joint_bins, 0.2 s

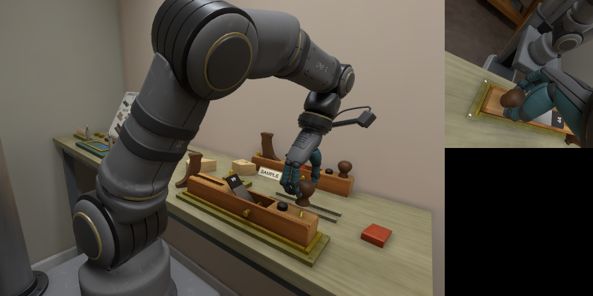R joints -98 -26 -106 94 -20 100 -163, 366 -152 135, 25 -10 -96, -90 35 -27, 34, tips 13 15 104, 18 61 105, 3 62 105. Torso joints 500. Base. Camera -77 -302 335, 74 62 -27, 65 -76 3

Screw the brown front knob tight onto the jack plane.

126 126 126 129 127 127 129 61 128 128 128 128 128 128 128 128 128 128 128 128 128
